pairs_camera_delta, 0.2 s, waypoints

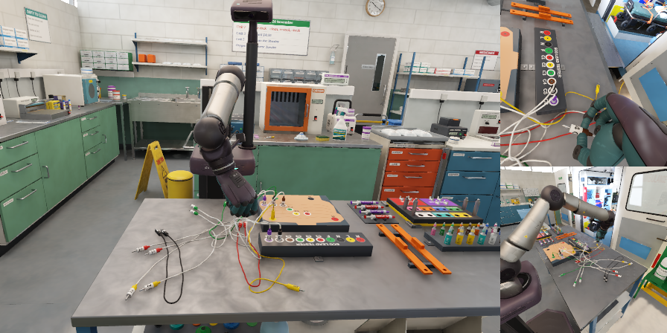R -30 129 815, -15 81 57, 81 43 -41, 1, tips 18 34 106, 20 55 108, 7 45 63, -10 43 56, -22 42 51. Base. Camera 506, 5 -95 -30

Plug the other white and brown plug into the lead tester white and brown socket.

position x=+43 y=-22 z=+5 rotation rx=-10.4 ry=+7.7 rz=+12.0 grip=+1 thumb thumb_x=+2 thumb_y=+16 thumb_z=-9 index index_x=+2 index_y=-14 index_z=-9 middle middle_x=+0 middle_y=-1 middle_z=+0 ring ring_x=+0 ring_y=-1 ring_z=+1 little little_x=+1 little_y=-2 little_z=+1 | base forward=+0 left=+0 turn_left=+0.0
